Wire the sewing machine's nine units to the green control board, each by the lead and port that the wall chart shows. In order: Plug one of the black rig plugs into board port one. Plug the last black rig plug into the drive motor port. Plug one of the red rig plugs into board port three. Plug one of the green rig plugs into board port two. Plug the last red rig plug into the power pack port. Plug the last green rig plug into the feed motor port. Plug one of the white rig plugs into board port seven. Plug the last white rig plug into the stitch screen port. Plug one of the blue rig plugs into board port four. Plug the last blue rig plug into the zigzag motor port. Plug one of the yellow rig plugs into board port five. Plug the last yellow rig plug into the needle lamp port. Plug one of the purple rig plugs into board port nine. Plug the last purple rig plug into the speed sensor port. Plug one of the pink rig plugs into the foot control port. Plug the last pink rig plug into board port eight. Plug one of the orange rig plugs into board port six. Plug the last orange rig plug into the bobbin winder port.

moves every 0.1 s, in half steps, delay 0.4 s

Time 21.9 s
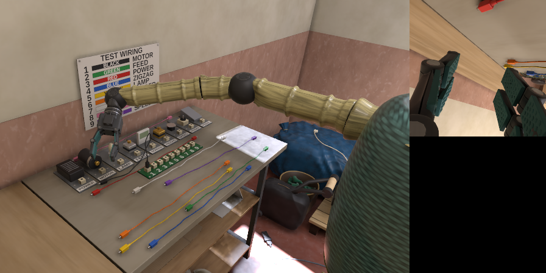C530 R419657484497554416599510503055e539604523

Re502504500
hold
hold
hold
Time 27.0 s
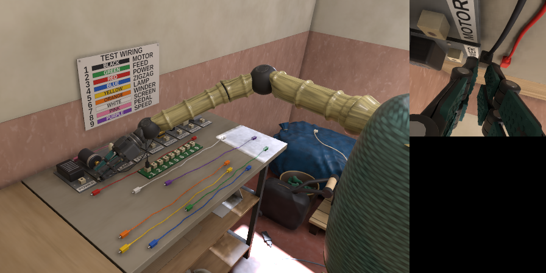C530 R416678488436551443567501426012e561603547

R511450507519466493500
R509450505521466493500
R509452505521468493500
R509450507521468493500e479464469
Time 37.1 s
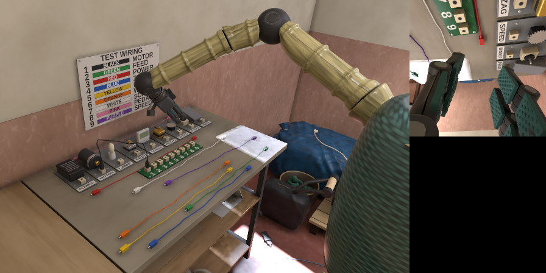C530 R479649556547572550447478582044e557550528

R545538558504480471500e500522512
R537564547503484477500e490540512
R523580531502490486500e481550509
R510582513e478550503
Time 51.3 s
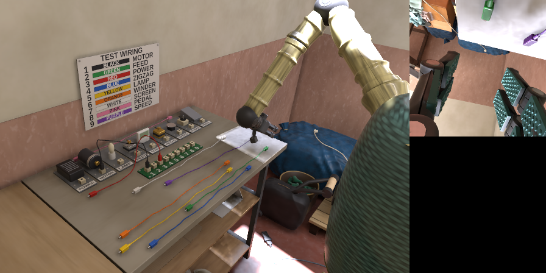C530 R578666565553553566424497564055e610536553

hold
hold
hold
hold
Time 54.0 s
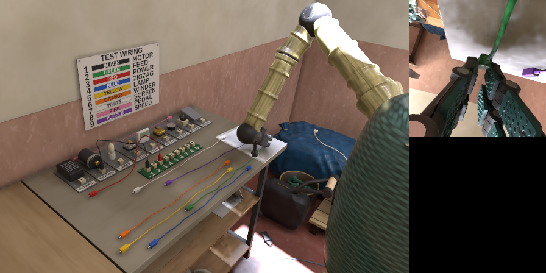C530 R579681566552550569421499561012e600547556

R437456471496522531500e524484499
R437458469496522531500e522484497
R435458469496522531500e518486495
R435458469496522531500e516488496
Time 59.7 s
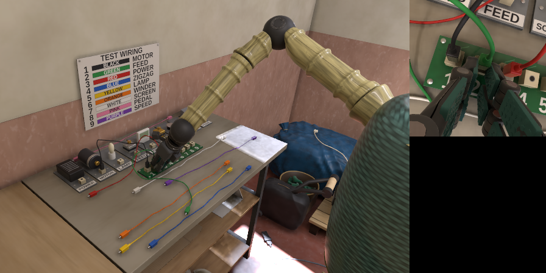C530 R463684513460586533563500578012e565557540

hold
hold
R500500500500500500500
hold
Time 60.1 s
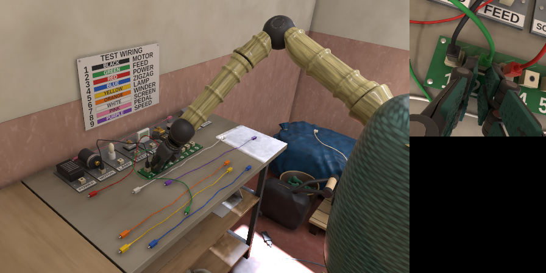C530 R463684513460586533563500578012e565557540

hold
hold
R500500500500500500510
R500500500500500500509
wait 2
R503490495
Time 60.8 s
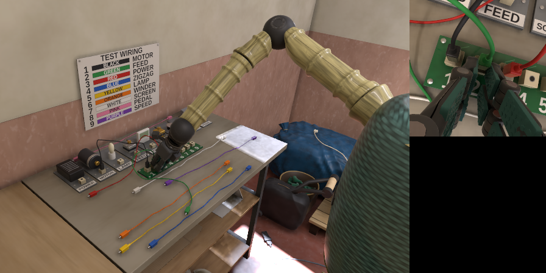C530 R463684513460586532562500578013e565557540

R509470491502500502500
R516446484500502502500
R525424476494508503500e539454507
R529416474487512506504e555456516
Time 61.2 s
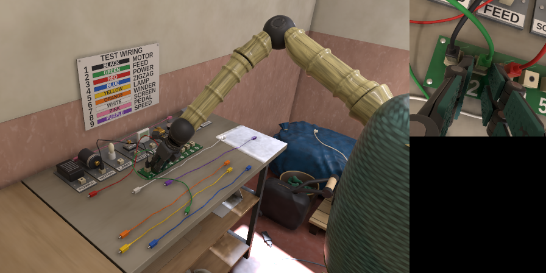C530 R463684513460586532563500578021e565557540

R527422478479518509500e560468524
R520434481473522510505e557482528
R509444480471522508500e548492527
R497452478471520508500
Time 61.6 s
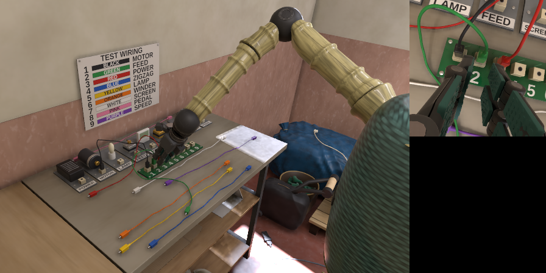C530 R468672509460586532565503576021e570550540

R485462478469520508500
R477470477469520506500
R466476475468518505500
R460482473468516503500e496530513
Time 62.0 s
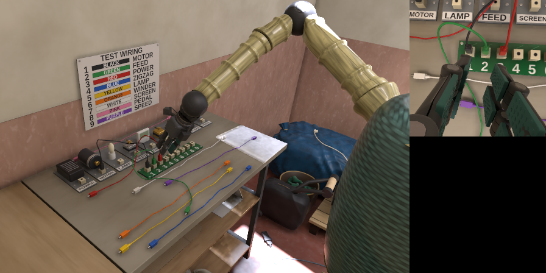C530 R471658504458588521575521562027e582545546

R454486472466516503500e490538514
R452490475466518503500e486540512
R450492475466518503500
R448494473466516503500
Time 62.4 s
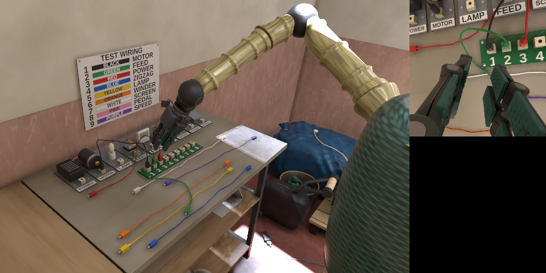C530 R467652500456589508581535547027e585547549

R446494473466516503500
R448496475466516501503
R450498475465516499500e477552505
R452500475467516497506e477558505
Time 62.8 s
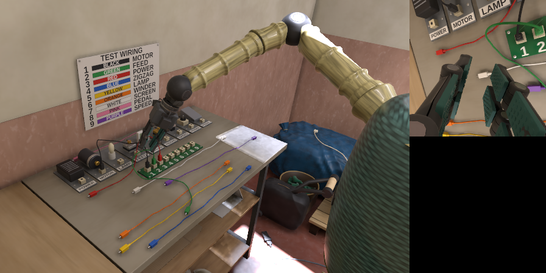C530 R455650493455589489586546522027e582555551

R454500476467516497500e476554501
R454500476467516497503
R454500478467516497500
R456502478467516495504
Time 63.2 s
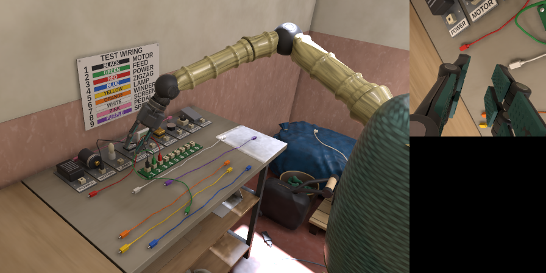C530 R444649488454584473588548500033e576564551

R456504478467514495500
R456504478467514493500
R459506480467516493503e479562495
R461506479467516493506
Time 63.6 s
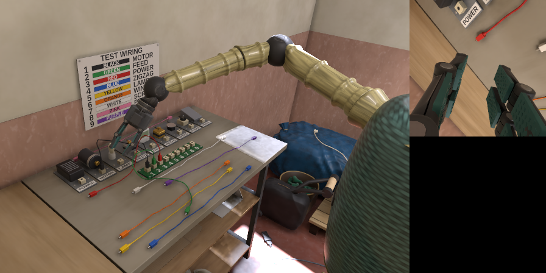C530 R435649483453579460588543481037e571575551

R461510479467514493500
R458514478467514493504
R458520478467516493500
R461532479469516492504
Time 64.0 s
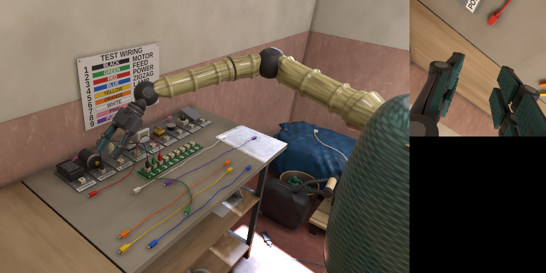C530 R426650478452570447587530461044e565587549

R465554483473512494500e477582479
R472574488479510495500e487588482
R485582494488506498500
R498568498
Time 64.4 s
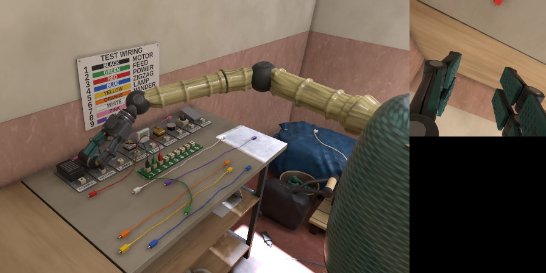C530 R416654473450557435583510445054e559600545

R502546498
R502524498
hold
R500502500
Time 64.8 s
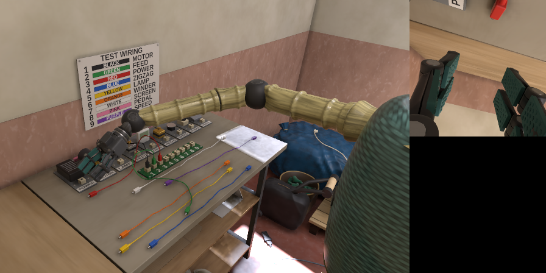C530 R411669471448550431580499440055e556616541

hold
hold
R500508498500502500469
R500518498500504500500
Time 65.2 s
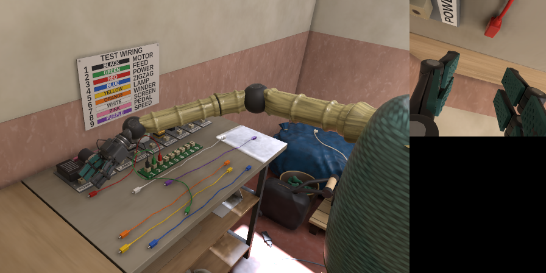C530 R411674471448550431580500440055e556620540

R502530498500506500500
R502536498500508502500
R502536498
R500530500e501522496
R500522500e501516496
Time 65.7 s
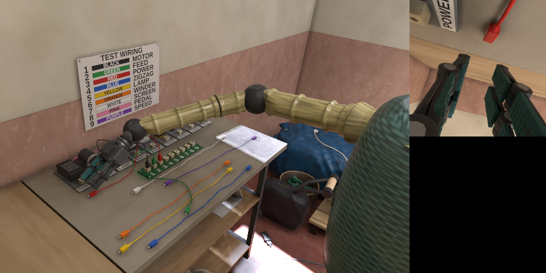C530 R411677471447550432579500438024e556621540

R500512500e502510498
Re498504498
hold
R500500498500500500476
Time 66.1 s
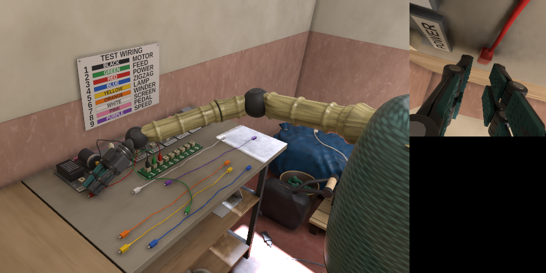C530 R411684471444550434577500436024e556625540

hold
hold
hold
hold
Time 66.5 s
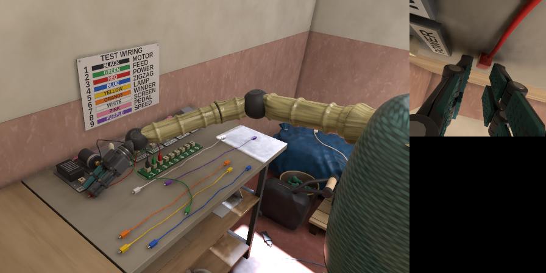C530 R411685471444550434577500436024e556626540

R500500500
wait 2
R500478498502500500500
R499456496504498497500e497466505
R494440485512488496500
R488440469518478497500
R484444462523472495500
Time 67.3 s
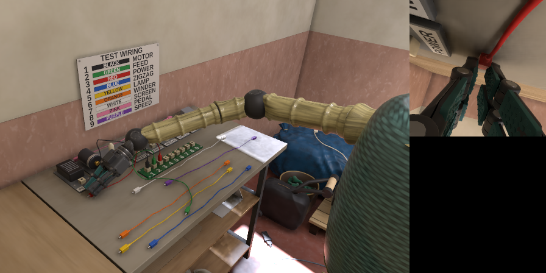C530 R411685471444550434577500436012e556626539

R484452462523470495500
R485454466523472495500
R487456465523472495500e452456444
R487456465526472496500
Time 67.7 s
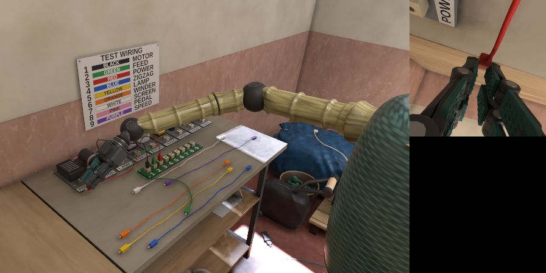C530 R410674467450555433582504443012e552616538

R485460466526472496500
R486460472524474497500
R489466479524474499500
R490470489526474500500
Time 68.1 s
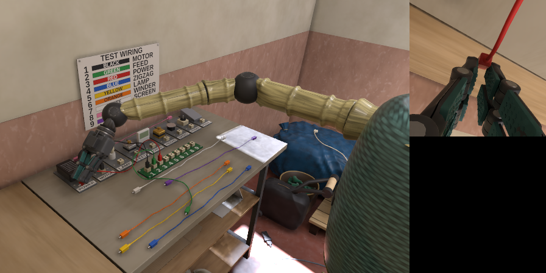C530 R407665461465567434591509460012e541605526

R493476495527474502500
R494480499527474504500
R494484503527476504500
R495484511529476504500
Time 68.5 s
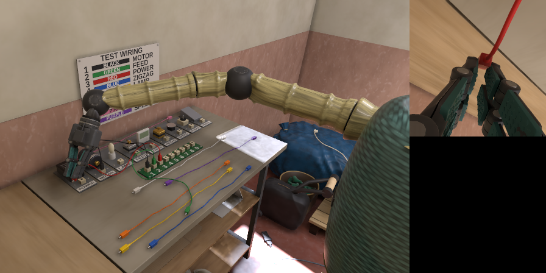C530 R405657454479579442598512482012e532596513

R496488515527476506500e490478473
R497492519527476508500e494482483
R499494524527476508500
R499496524527478508500
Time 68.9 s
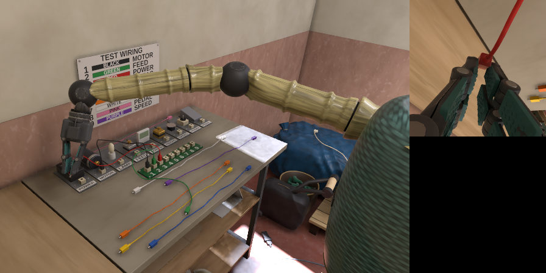C530 R403651454488590457598516506012e527589502

R499498524528478510500
R500500526528478510500
R500500530528478510500
R500502530528478510500
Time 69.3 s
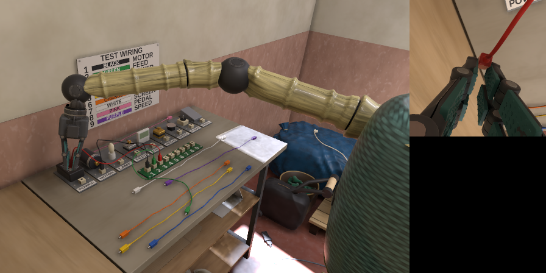C530 R402649458489596474594518528012e526584498

R500506528528478510500
R500510528527478508500
R501512532530478510500e507482509
R503520532530480510500
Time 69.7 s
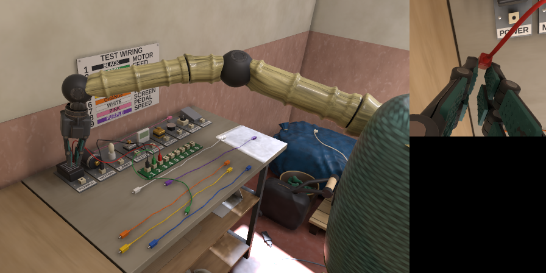C530 R402649463485598490588518544012e527578497

R503526532528480512500
R501534536530482512500
R501540534528484512500
R502552526523486509500e500504502
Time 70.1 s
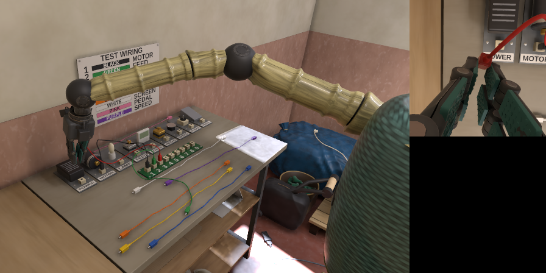C530 R402651471477597510576512563012e529573499

R503556520517490506500e496518503
R502546512508494503500
R501530504504498501500
hold
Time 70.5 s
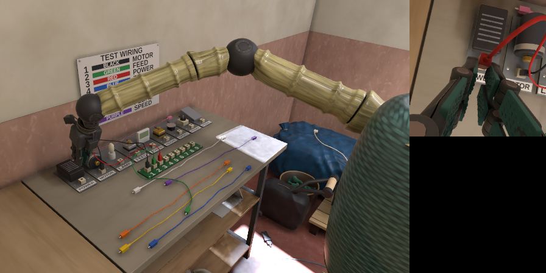C530 R402657477468591524567504574012e530570500

R502502498
hold
hold
R500512500498500502500
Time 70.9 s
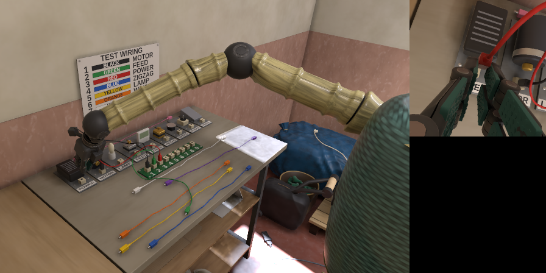C530 R402668481462587532562499578012e529573500

R500526500
R500536502
R498536500
R500534498
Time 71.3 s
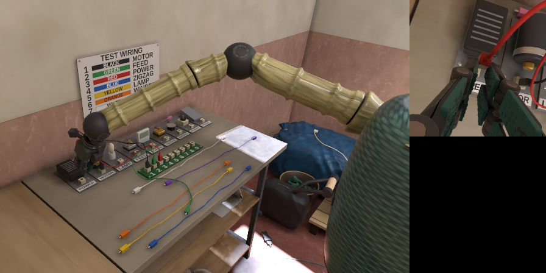C530 R402669481462587532562499578012e529573500

R500526498
R500518500e499518504
R502514500e501514506
R502514500
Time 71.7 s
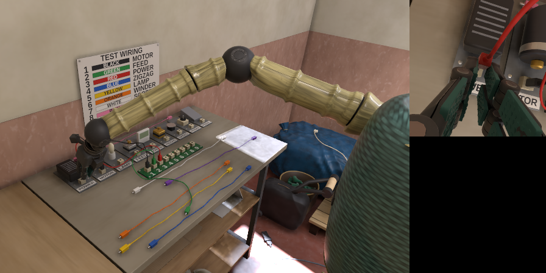C530 R402676481461587531562500578012e528577499

R500512498
R500512498
R500512500
R500514500
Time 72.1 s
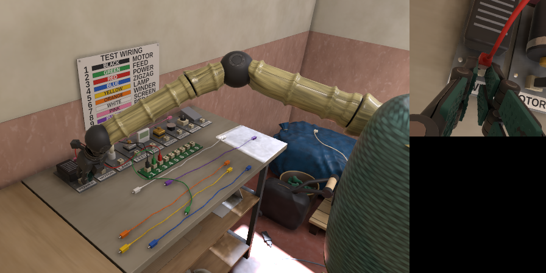C530 R402680481461587531562500578012e527580499

R500516500
R498518500
R498520500
hold
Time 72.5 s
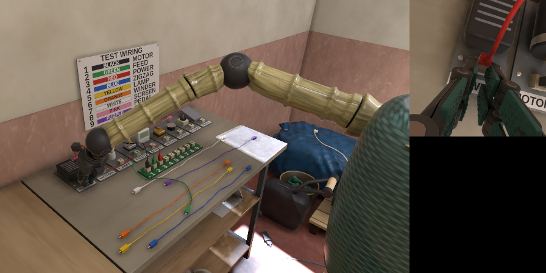C530 R402683481461587531562500578012e527581499

hold
hold
R498506500498500498500
R498498500498500500500
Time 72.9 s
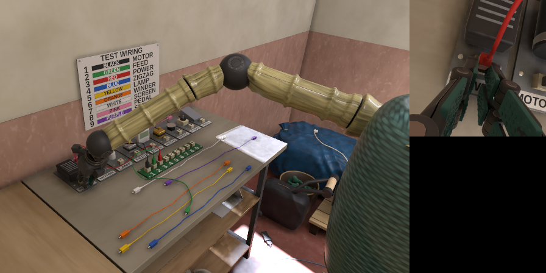C530 R402684481460586532563500578012e527582498

R498496500
hold
hold
hold
R498496500500500502510
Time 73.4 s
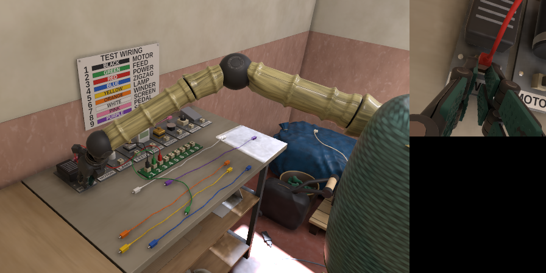C530 R402684481460586532563500578012e527581498

R498496500500500502509
hold
hold
R504490497
R511470490e507476507
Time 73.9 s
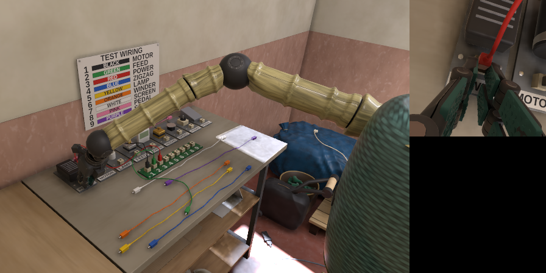C530 R402684481461586532563500578012e527581498

R520444483498502498500e514462514
R529422476492504497500e521446519
R531414475483510494504e526446525
R527420480475516492500e527464531
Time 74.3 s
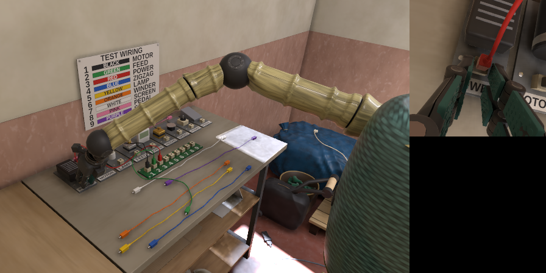C530 R402683481460586532563500578021e527580499

R525434480470518490503e525482535
R530446484468518490500
R538454484468518490500
R546462483469518492500
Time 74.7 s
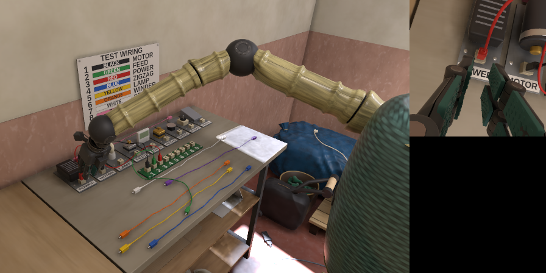C530 R408668477463588528566504575025e531570503

R554470484468518490500
R561478485466520491500e541502561
R563484485466520491500e546508564
R567488486466518491500e547510564
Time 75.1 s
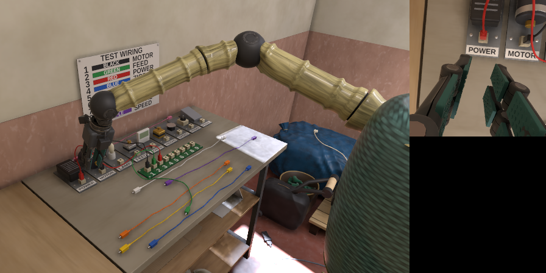C530 R414656473471595512575515564028e537566511

R569490486468518490500e549512564
R571494486468518490500e551516563
R573498486468518490500e553520563
R571502488466518491500
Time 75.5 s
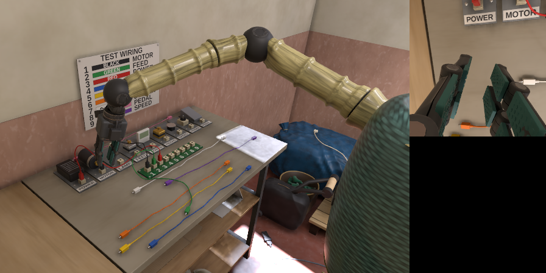C530 R427651469478597493585523548028e546565523

R569504488466518491503
R571508486466518491500
R571510486466518491507e559538556
R569512486466518491500e561546556
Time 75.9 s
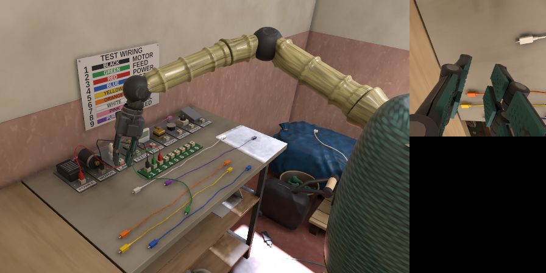C530 R442649466481595474591527530028e557567536

R567516488468518490504e560548552
R567520488468518490500e562550550
R567522486466518491504e563554548
R567524486466518491500e567554545
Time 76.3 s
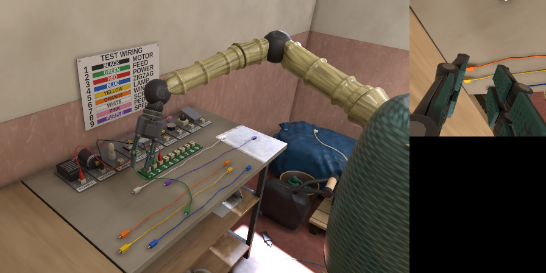C530 R455650464482588457596526514033e569572548

R567528488468518490503e566558541
R565530489468518490500e568564539
R565530487468518490505e568568535
R565536487468518490500
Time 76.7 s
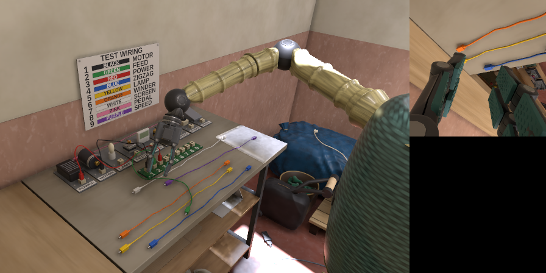C530 R471655461480576438598520492043e582582559

R557544490473516494504
R541556492479512495500
R523554495487506496500
R508538497494502499500
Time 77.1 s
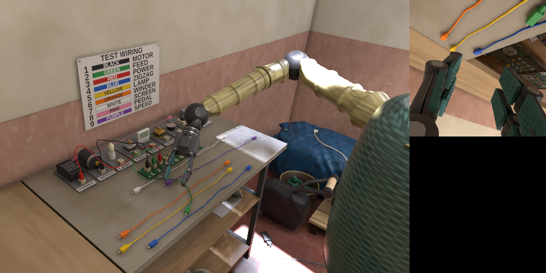C530 R484660459476563427597511477049e596595568

R502520498
hold
hold
R498500500
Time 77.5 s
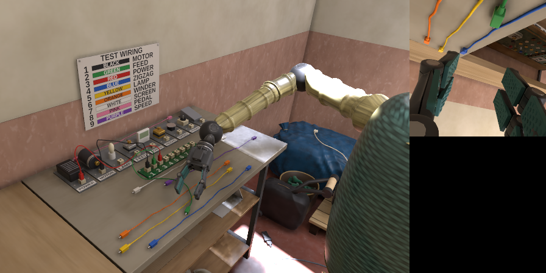C530 R495670457471551419594501466056e605607571

hold
R500504498502498500468e502508502
R500512498502496500500e496512499
R500524498500494500500e493520497
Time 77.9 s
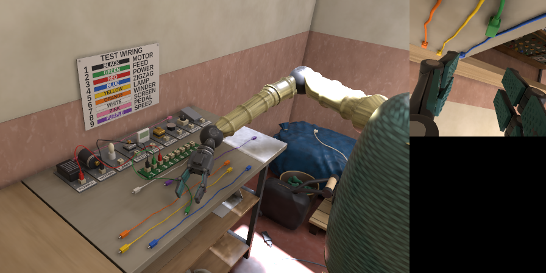C530 R495674457470549418594500466056e606609571

R499532496500492500500e487524494
R501536496e487520494
R500534498e491518495
R500526500502498500500e495516497
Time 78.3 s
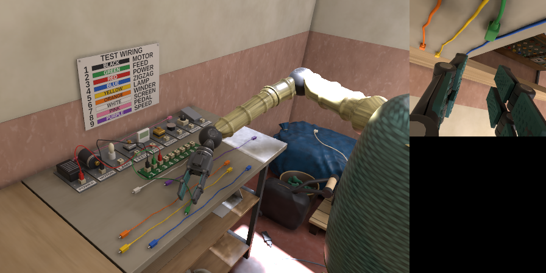C530 R495676457472550418595500468026e605611571

R500516500
R500508500500500500500
hold
hold
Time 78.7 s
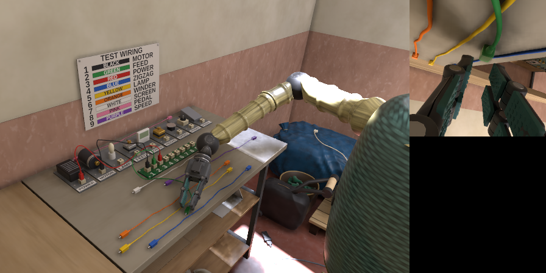C530 R495684457475550417596500471024e603615570

R500498498500500500477
hold
hold
hold
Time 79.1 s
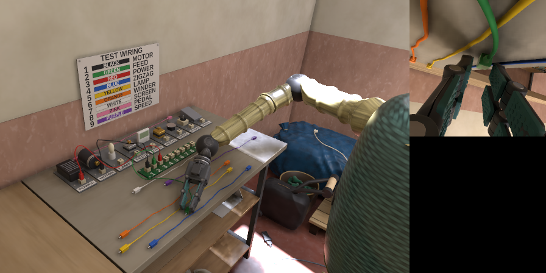C530 R495685457475550417596500471024e603617569

hold
hold
R498478502502500500500
R497454507504498501500
